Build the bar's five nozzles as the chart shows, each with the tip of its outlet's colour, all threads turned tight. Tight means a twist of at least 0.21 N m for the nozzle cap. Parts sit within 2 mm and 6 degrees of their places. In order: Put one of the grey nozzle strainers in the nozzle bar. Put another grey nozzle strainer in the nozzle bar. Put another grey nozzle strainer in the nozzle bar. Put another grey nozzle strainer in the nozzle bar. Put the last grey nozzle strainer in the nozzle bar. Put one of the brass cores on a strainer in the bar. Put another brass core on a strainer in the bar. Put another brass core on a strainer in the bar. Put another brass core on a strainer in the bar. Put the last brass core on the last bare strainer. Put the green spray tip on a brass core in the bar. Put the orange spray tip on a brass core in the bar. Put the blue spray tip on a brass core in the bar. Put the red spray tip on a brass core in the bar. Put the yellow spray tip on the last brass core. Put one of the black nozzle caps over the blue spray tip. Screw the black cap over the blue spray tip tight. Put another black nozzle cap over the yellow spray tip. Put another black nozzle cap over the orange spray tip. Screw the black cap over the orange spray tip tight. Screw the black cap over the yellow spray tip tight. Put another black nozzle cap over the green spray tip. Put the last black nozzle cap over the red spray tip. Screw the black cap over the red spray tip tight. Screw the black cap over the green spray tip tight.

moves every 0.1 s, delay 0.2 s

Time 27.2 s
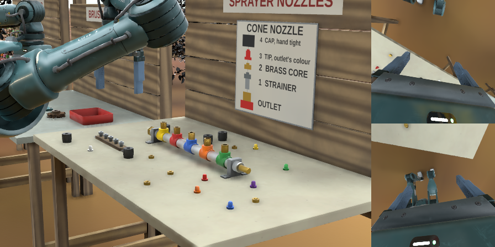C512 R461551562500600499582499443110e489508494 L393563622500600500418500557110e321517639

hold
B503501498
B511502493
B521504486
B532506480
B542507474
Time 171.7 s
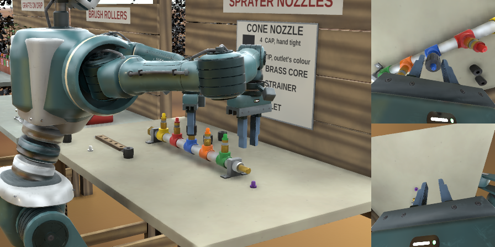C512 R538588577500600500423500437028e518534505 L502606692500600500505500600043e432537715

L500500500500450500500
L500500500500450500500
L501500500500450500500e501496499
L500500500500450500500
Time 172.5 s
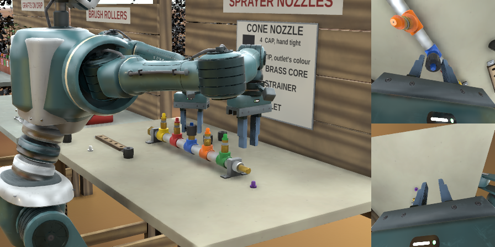C512 R538588577500600500423500437028e518534505 L502606692500600500401500517043e433535715

L500500500500451500500
L500499500500450500500
L500500500500461500500
L500500500500481500500
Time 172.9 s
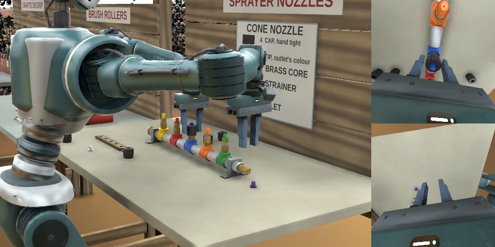C512 R538588577500600500423500437028e518534505 L502606692500600500416500446043e433534715

hold
hold
L500500500500500500460
L500500500500500500460
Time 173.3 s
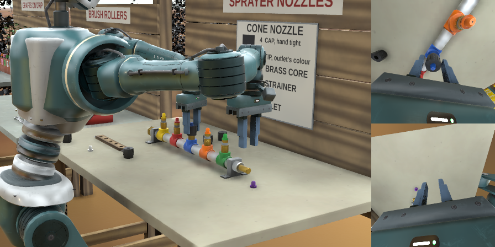C512 R538588577500600500423500437028e518534505 L502606692500600500441500420043e433534715

L500500500499500500460
L500500500500504500467
L500500500500522500500
L500500500500542500500
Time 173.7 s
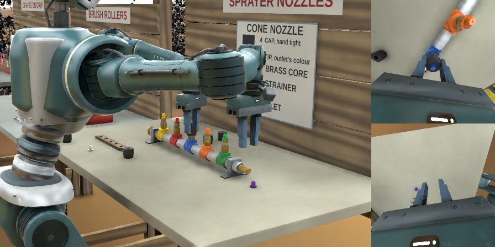C512 R538588577500600500423500437028e518534505 L502606692500600500440500420032e433534715

L500500500500552500500
L500500500500553500500e500501500
L500500500500553500500
L500500500500553500500
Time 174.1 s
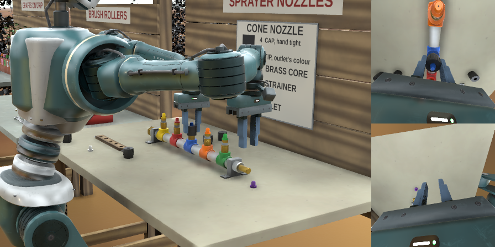C512 R538588577500600500423500437028e518534505 L502606692500600500405500469032e433535715

L500500500500552500500
L500500500500549500500
L500500500500541500500e500500500
L500500500500532500500
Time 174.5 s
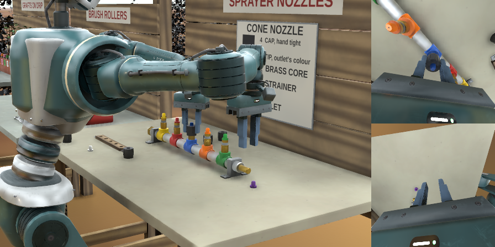C512 R538588577500600500423500437028e518534505 L502606692500600500411500545032e433536715

L500500500500528499500
L500500500500528499500
L500500500500529499500
L500500500500528500500
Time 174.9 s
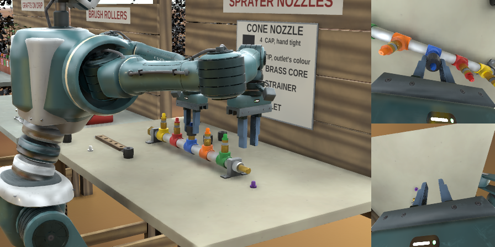C512 R538588577500600500423500437028e518534505 L502606692500600500439500580031e433536715

L499500500500519500500
L500500500
hold
hold
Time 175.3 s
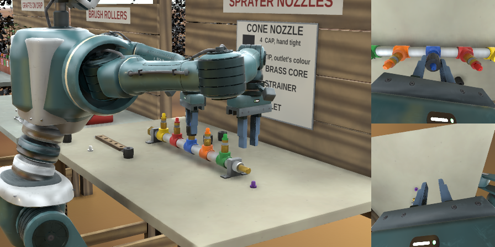C512 R538588577500600500423500437028e518534505 L502606692500600500465500594032e433537715

R493502509501500500520 L500500500500501500516
R485504520502500501500
R479506528502499502500
R476507533503499502500 L500499500
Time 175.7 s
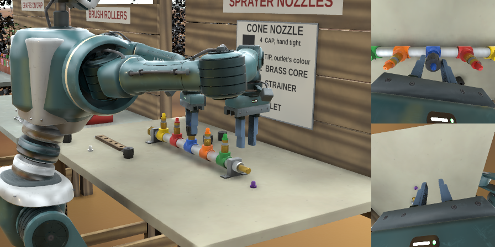C512 R536588580499600501423500437033e518534506 L502606692500600500466500594043e433537715

R471507538504500503500 L500492500
R468508542504500503500 L498484501
R466509545504500503500e518496538 L492477504500494500500e490484504
R466509545504500503500e516496540 L483476508500487500500e481484509
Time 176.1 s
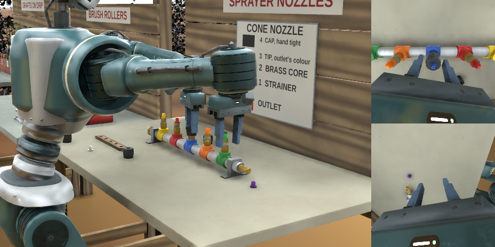C512 R524591594496600505423500436048e524533515 L502604692500600500467500594048e433536715

R466508544504500503500e514498543 L469486514500477500500
R466509544504500503500 L457499520500468500500
R466509545504500504500 L452507523499464500500
R466508545505500504500 L452507522499464500500
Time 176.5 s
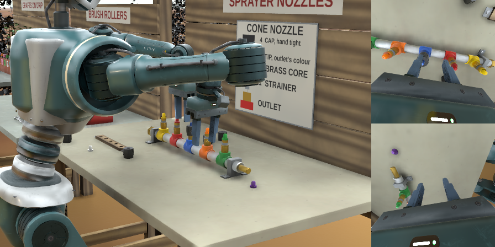C512 R509595613492599510423500436048e531532533 L492597696500600500444500583048e424531719

R467509544505500503500 L452508521500465501500e451501510
R467509544504500503500 L452507522500464501500
R466508544504500503500 L452507523500464500500
R466508544505500503500e493506547 L451508522500464500500
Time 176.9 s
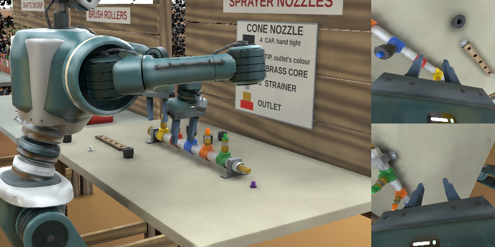C512 R494599632486598516423500436048e533534554 L470600705500600500409500542048e402532725

R467509544505500503500 L451507522500464500500
R467509543504500503500 L452507522500465501500
R467508543504500503500 L452507522500464501500
R467508544504500503500 L451507522500464500500
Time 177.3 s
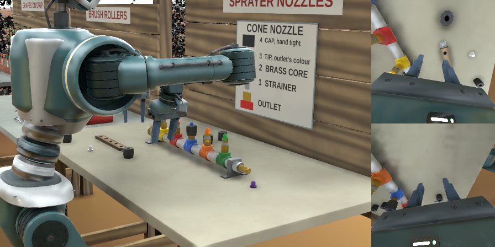C512 R479603651482596522423500436048e530538575 L449603714501600500401501489048e378536724

R467508544505500503500 L451507522500464500500
R467508543505500503500 L452507521500465501500
R468508542504500503500 L452507522500465501500
R470508540504500503500 L451507522500464500500
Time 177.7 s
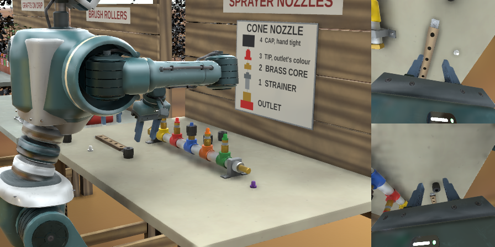C512 R464607670477594527423500436048e522543593 L428606722501600500421500439048e356542716

R474509536504500502500 L451507522500464500500e465512470
R479510529503500501500 L452507521500465500500
R488511517502500501500 L454507520500466500500
R496511507 L456507519500468501500
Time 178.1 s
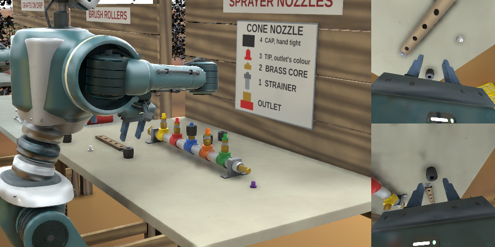C512 R450611686474591531423500436048e510549607 L407609731501600500463500407048e340546703

R500508501 L462507517501472501500e487507482
R501503500 L470509514501478500500
L482511508500487500500
L493511503
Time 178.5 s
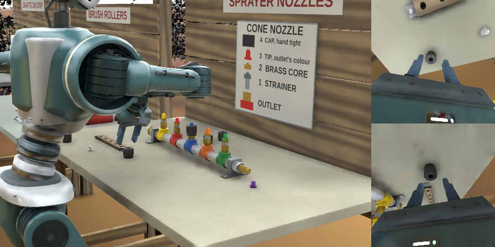C512 R448615689473591532423500436048e505552611 L389612738500600500508500400048e331549693

L499506501
L500502500500500500500
hold
hold
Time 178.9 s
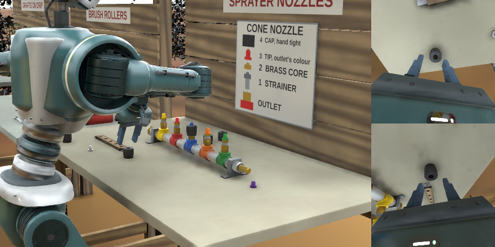C512 R448614689473591532423500436048e505552610 L386616740500600500516500401048e330550691

R502508499 L502508497
R503516499 L503516495
R502520499 L502520497
R500520500 L501519499
R499514500 L500514500e502504502
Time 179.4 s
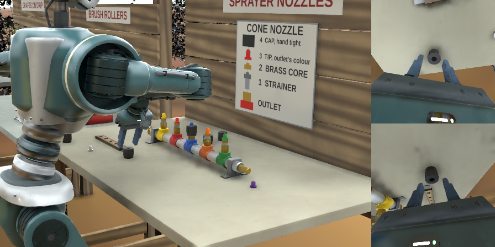C512 R449618689473591532423500436048e505554610 L386619738500600500516500401048e330550691

R500508500 L500508500e501503501
L500504500e500501500
hold
hold
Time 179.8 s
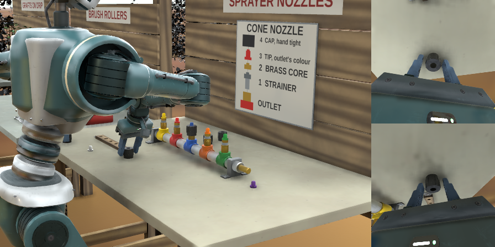C512 R449624689473591532423500436048e505557610 L386625738500600500516500401048e331550692

R500501500
hold
hold
R500500500500500500460 L500500500500500500460
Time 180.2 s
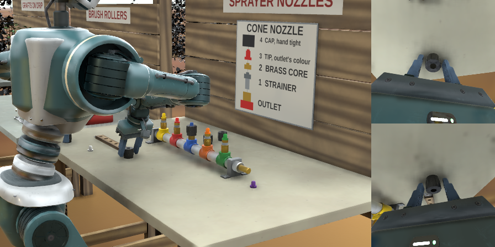C512 R449624689473591532423500436048e505558610 L386626738500600500516500401048e331550692

R500500500500500500460 L500500500501500500460
R500500500500500500460 L500500500501500500460
R500500500500500500463 L500500500500500500462
hold
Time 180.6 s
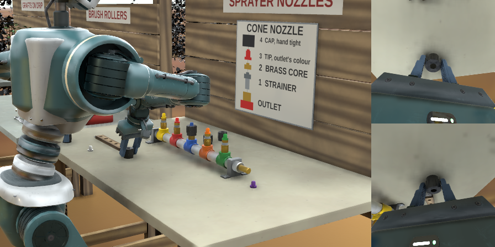C512 R449624689473591532423500436033e505558610 L386626738500600501516500401034e331550692

hold
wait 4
R500496500 L501496500500499500500
R502489499 L502488500500498500500
R511482497500497500500 L511483498500490500500
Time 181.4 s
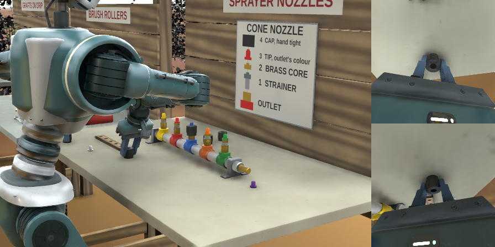C512 R449624689473591532423500436032e505558610 L386626738500600500516500401032e331550692

R524478493500492500500 L528482496500476500500
R536477490500488500500 L542482495500465500500e520498524
R542477488500487500500 L548483495500460500500e525497528
R543477487500486500500 L549483495500458499500e530493530
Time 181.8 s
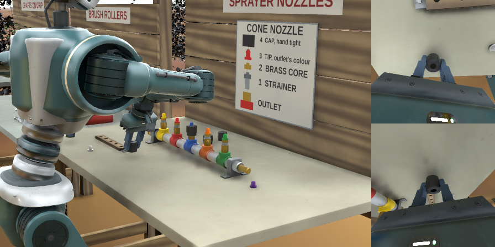C512 R454618687471591531427500432032e509554607 L392620738500600500534500406032e333549695

R544477487500486500500 L550483494500457499500e533489530
R545476487500486500500 L551482493500456499500
R545477487500485500500 L550482494500456499500
R544477487500485500500 L549483494500457499500
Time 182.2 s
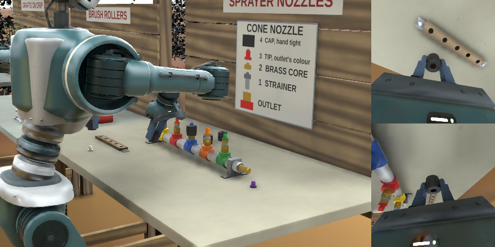C512 R473607682466591525442500419032e517551598 L413612736500600500582500442032e345546708

R544477487500486500500 L550483494499457499500
R544477487500486499500 L550483494499457499500e545481517
R544477487500485499500 L550483493500456499500
R544477487500486500500 L550482494500456500500
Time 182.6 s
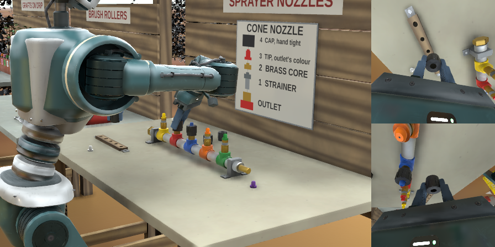C512 R492597677461590517461500408032e522547593 L435605734500600500600500503032e362540719

R543479487500486500500 L550483493499457500500
R537488489500488499500 L549483494500458499500
R527503492499491499500 L546484494500459499500
R517513495499494499500 L542486494500462499500e541486497
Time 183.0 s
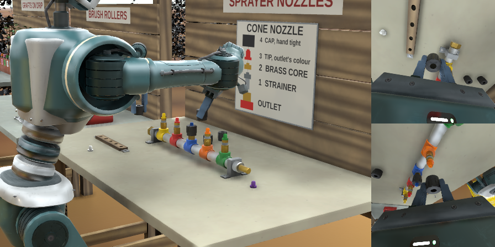C512 R512587672458590509481500402032e521542594 L456597732499600500578501563032e384532724

R507515498 L536490495500468499500
R502510500 L526496497500477499500
R500504500 L513505498500488500500
L504508500500496500500
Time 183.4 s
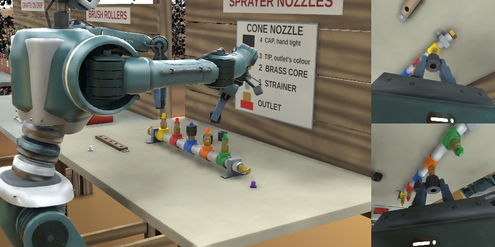C512 R520590670458591504490500400032e520543596 L475591730500600500533500595032e401527724

L500505501
hold
hold
hold
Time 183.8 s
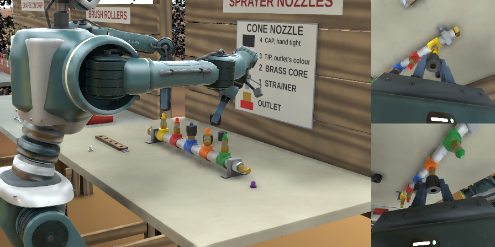C512 R520591670458591504490500400032e520543596 L478593730500600500522500598032e405527723

R495501501 L497501502
R491502502 L494503503500501500500
R488503503 L495504503
R488503503 L497505502500501500500
R491503502 L499510501
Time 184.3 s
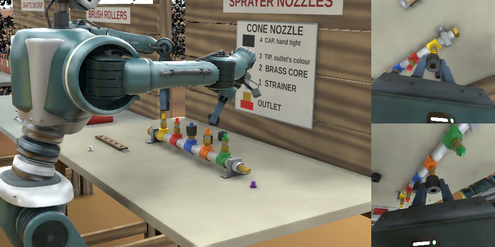C512 R518592670458591504490500400032e520544596 L477594731500600500523500597032e404527724

R495504501 L500515500
R498510500 L500517499
R500515500 L500516500
R500517500 L500513500
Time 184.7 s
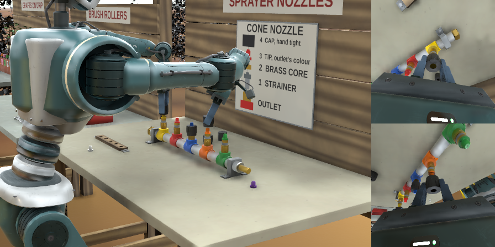C512 R514593671458591504490500400032e520545596 L476598731500600500523500597032e403529724

R500516500 L500510500
R500513500 L500507500
R500510500 L500505500
R500508500 L500503500
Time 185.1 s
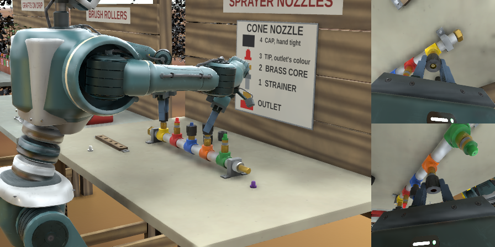C512 R514600671458591504490500400032e520548596 L476604731500600500524500597032e404531724

R500506500
hold
R501503500
hold
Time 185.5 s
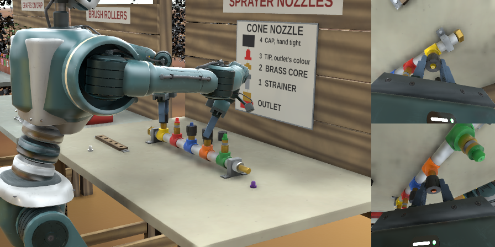C512 R514603671458591504490500400032e519550596 L476605731500600500523500597032e404532724

hold
R501502500501500500516
R501500500
R500499500
R499499500500498499500
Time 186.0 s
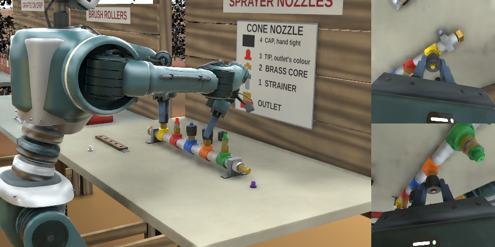C512 R514603671458591504490500400037e519550596 L476605731500600500524500597032e404532724

R500500499500488494500
R501501498500475487500
R502501499502466480500
R502501500505460478500
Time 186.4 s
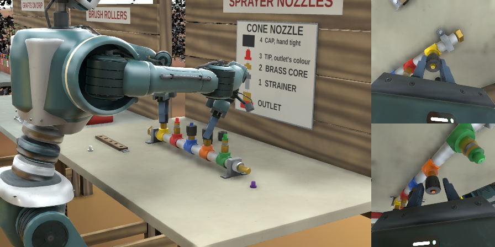C512 R514603671461592502498501400048e519549597 L476605731500600500523500597032e404532724

R503500500508457480500
R502500501509455485500
R501501501506453492500
R500502501502453497500
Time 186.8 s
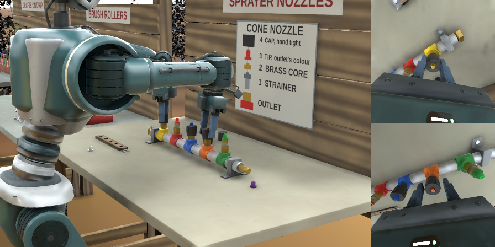C512 R515604670492600496553501415048e518544598 L476605731500600500524500597032e404532724

R500501501501458500500
R500501500500465500500
R500501500500479500500
hold
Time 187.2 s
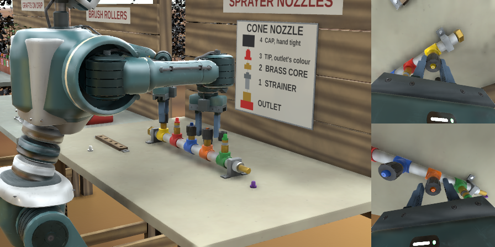C512 R515604671500600500594500467048e520543596 L476605731500600500524500597032e404532724

hold
hold
R501500501500500500460 L500501500500523500500
R501500501500500500460 L500501500500546500500
